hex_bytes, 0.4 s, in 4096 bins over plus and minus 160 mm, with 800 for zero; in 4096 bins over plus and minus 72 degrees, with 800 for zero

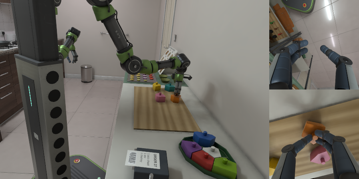R 317 441 1165, -2 99 -10, -14 -10 -98, 5, tips 0 -12 145, 12 10 146, -12 10 146. L -507 341 1513, 9 99 -4, -88 10 46, 31, tips 0 25 146, 12 -24 146, -12 -24 146. Base. Camera 1353, 2 35 94, 100 -6 0

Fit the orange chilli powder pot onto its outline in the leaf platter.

8108A06837FF7FB81CFFF800800800800800800800800800800800800800800800C08800800800800800800800800800800800800
